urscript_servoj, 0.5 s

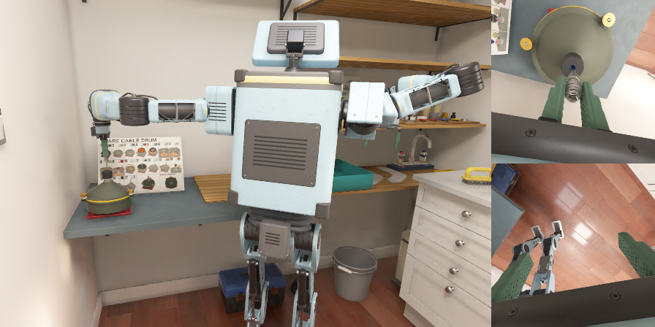R joints -20 116 28 126 109 -76 46, 326 -348 1117, 0 0 -100, 0 -100 0, 110. L joints 97 141 -89 84 90 -91 -108, -92 759 1059, 0 -1 -100, -78 -63 0, 20. Torso joints 519. Base. Camera -1109 -191 1359, 92 30 -25, 31 -95 3
servoj([-0.3479, 2.0235, 0.4969, 2.2016, 1.8937, -1.3279, 0.8040]) # right
rq_move(0) # right
servoj([1.6884, 2.4528, -1.5498, 1.4609, 1.5760, -1.5945, -1.8798]) # left
rq_move(209) # left
set_torso([0.519])
set_base([0.000, 0.000, 0.0000])

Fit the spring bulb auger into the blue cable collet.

servoj([1.6996, 2.4518, -1.5750, 1.4589, 1.5649, -1.5734, -1.8823]) # left
rq_move(235) # left
